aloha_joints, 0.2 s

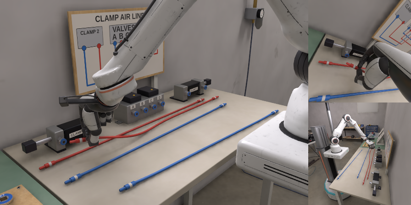R joints -49 33 109 -88 52 119, 576 355 59, 20 1 -98, 90 -39 18, 0, tips 24 53 155, 27 75 158, 9 63 92, -14 60 82, -31 58 74. Torso joints 522. Base. Camera -125 802 473, 65 -68 -34, -72 -69 -1
[-0.852, 0.576, 1.897, -1.534, 0.911, 2.075, 0.00, 0.024, 0.053, 0.155, 0.027, 0.075, 0.158, 0.009, 0.063, 0.092, -0.014, 0.060, 0.082, -0.031, 0.058, 0.074, 0.522, 0.000, 0.000, 0.000]

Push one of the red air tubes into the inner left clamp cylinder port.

[-0.869, 0.575, 1.878, -1.454, 1.009, 2.095, 0.00, 0.025, 0.058, 0.153, 0.028, 0.070, 0.155, 0.009, 0.062, 0.098, -0.014, 0.058, 0.087, -0.030, 0.057, 0.078, 0.522, 0.000, 0.000, 0.001]
